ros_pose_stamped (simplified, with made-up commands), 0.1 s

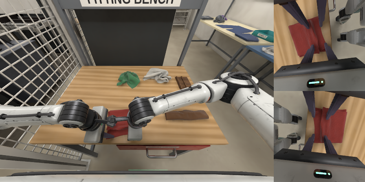R 313 33 890, 14 17 -97, 99 0 15, 41. L 306 128 886, 14 -18 -97, -99 0 -14, 46. Base. Head 0 49. Camera 148 0 1373, 66 0 -75, 0 -100 0
right_pose: {position: {x: 0.3131, y: 0.0325, z: 0.8903}, orientation: {x: -0.697, y: -0.708, z: -0.112, w: 0.010}}
right_gripper: {position: 0.0415}
left_pose: {position: {x: 0.3057, y: 0.1277, z: 0.8862}, orientation: {x: 0.698, y: -0.707, z: 0.113, w: 0.013}}
left_gripper: {position: 0.0459}
base: {forward: 0.0000, left: 0.0000, turn_left: 0.000}
head: {pan: -0.001, tilt: 0.850}

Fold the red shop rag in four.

right_pose: {position: {x: 0.3087, y: 0.0321, z: 0.8990}, orientation: {x: -0.699, y: -0.708, z: -0.103, w: 0.020}}
left_pose: {position: {x: 0.3029, y: 0.1282, z: 0.8960}, orientation: {x: 0.700, y: -0.706, z: 0.106, w: 0.021}}
base: {forward: -0.0001, left: 0.0000, turn_left: 0.000}
head: {pan: -0.001, tilt: 0.849}
